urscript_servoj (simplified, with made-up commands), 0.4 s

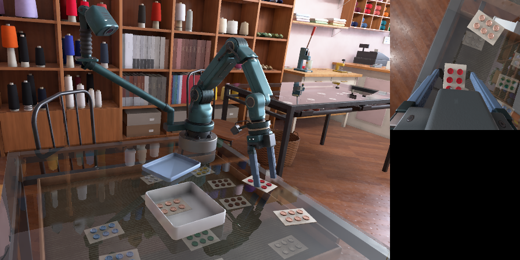R joints -13 32 111 4 19 -8, 346 45 24, 30 9 -95, 30 -95 0, 78. Camera 936 -536 426, -83 46 -32, 46 88 8
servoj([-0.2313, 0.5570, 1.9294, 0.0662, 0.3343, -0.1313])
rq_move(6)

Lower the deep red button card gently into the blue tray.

servoj([-0.2313, 0.5867, 1.9345, 0.0728, 0.3001, -0.1375])
rq_move(29)
